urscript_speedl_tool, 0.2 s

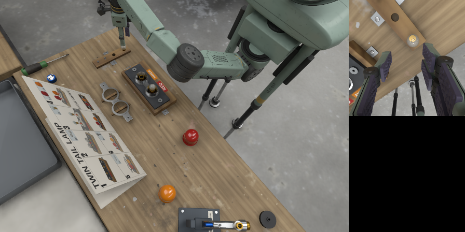R -135 748 712, 1 100 -1, 4 1 100, 46. Camera 1714, 10 90 42, 99 -11 0

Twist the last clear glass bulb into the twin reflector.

speedl(in_tool([0.024, 0.029, 0.080, -0.03, -0.01, -0.02]), a=5)
rq_move(158)
